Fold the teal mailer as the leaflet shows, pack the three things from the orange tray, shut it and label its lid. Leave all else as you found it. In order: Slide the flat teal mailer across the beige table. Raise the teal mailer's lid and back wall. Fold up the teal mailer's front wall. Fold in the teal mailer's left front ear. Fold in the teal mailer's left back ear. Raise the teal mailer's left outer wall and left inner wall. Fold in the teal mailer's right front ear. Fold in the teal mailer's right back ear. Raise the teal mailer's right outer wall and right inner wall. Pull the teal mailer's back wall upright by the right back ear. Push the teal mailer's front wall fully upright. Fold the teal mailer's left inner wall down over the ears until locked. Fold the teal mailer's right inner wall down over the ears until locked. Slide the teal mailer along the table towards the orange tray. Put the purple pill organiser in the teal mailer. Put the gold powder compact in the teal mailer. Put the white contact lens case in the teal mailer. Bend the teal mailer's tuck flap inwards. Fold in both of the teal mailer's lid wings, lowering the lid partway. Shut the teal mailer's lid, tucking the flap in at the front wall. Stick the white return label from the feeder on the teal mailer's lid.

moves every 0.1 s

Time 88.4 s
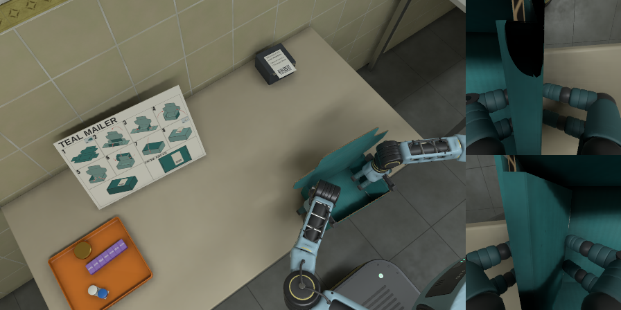C566 R613826370500600500414500449039t519477609i519532616m481532616r481476610e689768372 L563829340500600501414500449004t519504607i519484607m481483607r481504607e539759268

R503499501t500505500r500504500
R503499501t500505500r500505500
R503499501t500505500r500505500
R503500501t500505500r500505500
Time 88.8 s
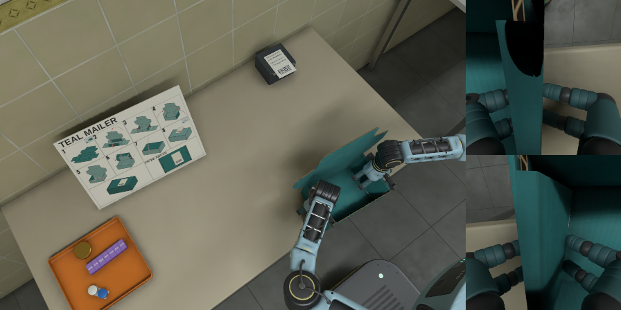C566 R614825371500600500414500449034t519482609i519532616m481532616r481480609e690768372 L563829340500600501414500449004t519504607i519484607m481483607r481504607e539759269

Rt500505500r500505500
R502500500t500499500r500505500
Rr500505500
R501499500t500501499m500499500r500501499
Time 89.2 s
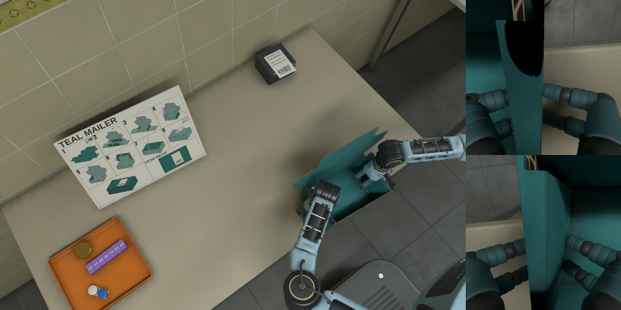C566 R614826371500600500414500449033t519483609i519532616m481532616r481486610e691768372 L563829340500600501414500449004t519504607i519484607m481483607r481504607e539759268

R501499500t500507496i500489496m500489496r500507494
R501499500t500512493i500479491m500479491r500514489
Rt500512491i500473486m500474486r500518485
Rt500510493i500479489m500479489r500515488
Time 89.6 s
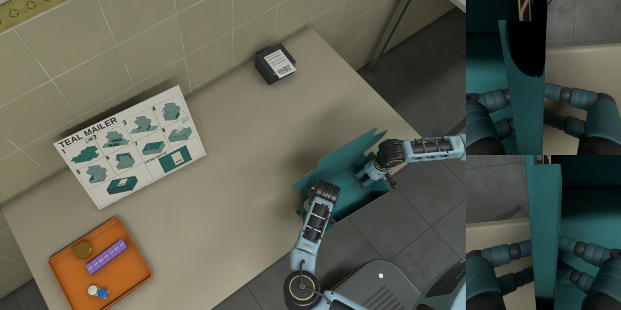C566 R615825371500600500414500450011t519492605i519519611m481519611r481492605e691768372 L563829340500600501414500449004t519504607i519484607m481483607r481504607e539759268

Rt500507495i500484492m500484492r500513490
Rt500511496i500491490m500491490r500516492
Rt500512496
R498500497t500510497i500493492m500493492r500514493
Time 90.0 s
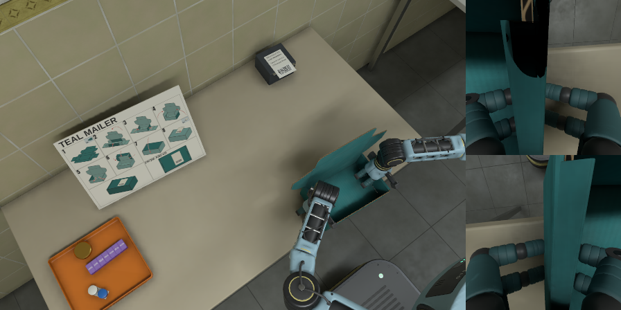C566 R615826372500600500413500450003t519496605i519516609m481516608r481497605e692768372 L563829340500600501414501448004t519504607i519484607m481483607r481504607e539760268

R498504497501500498500t500506498i500496495m500495495r500509496
R497508497502500496500t500503499i500497496m500497496r500506497
R497511497503499495500i500498497m500498497r500504498
R497511497504499494500t500502499i500499498m500500498r500503498
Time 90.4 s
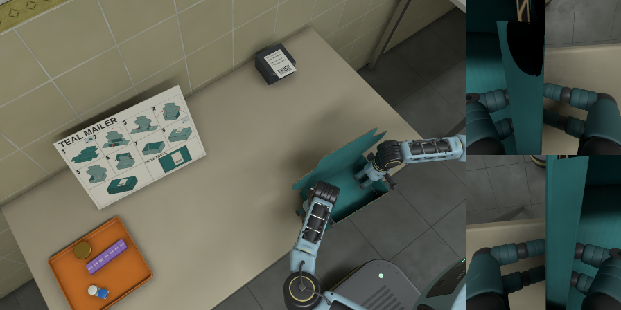C566 R616827372503600501414503450004t519498605i519518608m481518608r481498605e690768372 L562829340500600501414500448004t519505607i519484607m481484607r481504607e539759268

R497515497504500494500t500501501i500499498m500499498r500502500
R497517497503500493500t500500502i500500499m500500499r500502501 L503502501
Rr500502501
Ri500501501m500501501
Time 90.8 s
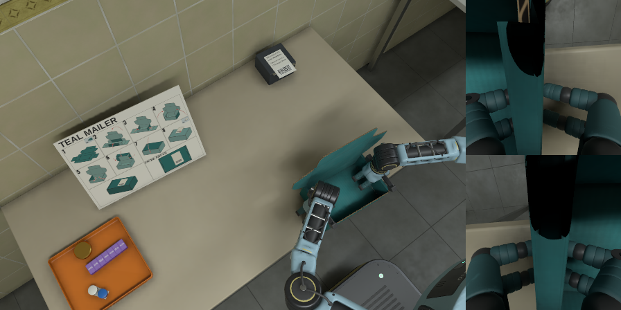C566 R616829372507600505414509450006t519496607i519519607m481519607r481496606e687769371 L563829340500600501414500448004t519505607i519484607m481484607r481504607e539760268

Rr500502500
hold
Rt500501500r500502500
R498512497501500497500i500499499m500499499 L503502501500501500500
R501505495498500503500t500503498i500496497m500496497r500505497 L503501499500502500500
R501498496494500508500t500504497i500495497m500495497r500506496 L502500499
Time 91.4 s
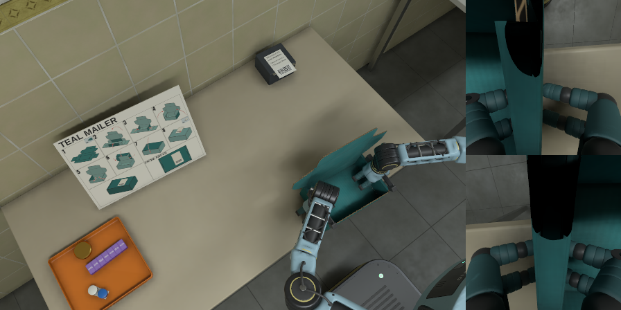C566 R616829372505600504414506450006t519496607i519519607m481519607r481496607e689769371 L562829340500600501414501449004t519505607i519484607m481484607r481504607e539760268

R490498508495497507500t500506497i500495497m500494497r500508496 L494500504499498500500
R476498521499493503500 L485500510500494500500
R469499526501491500500i500495497 L482500512500492500500e504497509
R472499523501492499500 L484500510500493500500
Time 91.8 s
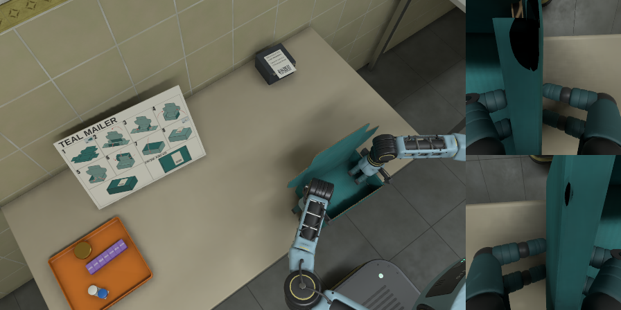C566 R611829376499600499416499446005t519498607i519518607m481518607r481498607e686769371 L559829342501600500416501445004t519505607i519484607m481484607r481504607e540759269

R483499513 L492500506
hold
R497499500 L501500501
hold
